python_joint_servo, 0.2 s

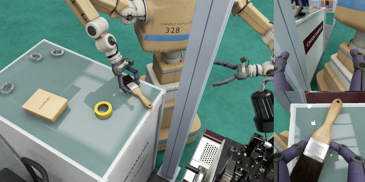R joints 7 125 -21 142 -18 5 -169, 331 -329 17, 44 39 -81, 66 -75 0, 48, tips 0 -35 145, 0 29 146. L joints 65 33 -56 78 -83 45 111, 340 85 10, -43 -86 -28, -90 44 4, 126, tips 0 75 146, 0 -74 147. Torso joints 426. Camera 1026 -501 827, -63 17 -76, 26 97 0
right.servo_j([0.127, 2.181, -0.370, 2.474, -0.307, 0.086, -2.952])
right.gripper.move(0.048)
right.move_thumb(0.000, -0.035, 0.145)
right.move_index(0.000, 0.029, 0.146)
left.servo_j([1.134, 0.575, -0.981, 1.364, -1.442, 0.790, 1.937])
left.gripper.move(0.126)
left.move_thumb(0.000, 0.075, 0.146)
left.move_index(0.000, -0.074, 0.147)
torso.move(0.426)

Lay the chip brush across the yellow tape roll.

right.servo_j([0.128, 2.181, -0.370, 2.474, -0.307, 0.086, -2.952])
right.gripper.move(0.033)
right.move_thumb(0.000, -0.010, 0.138)
right.move_index(0.000, -0.005, 0.132)
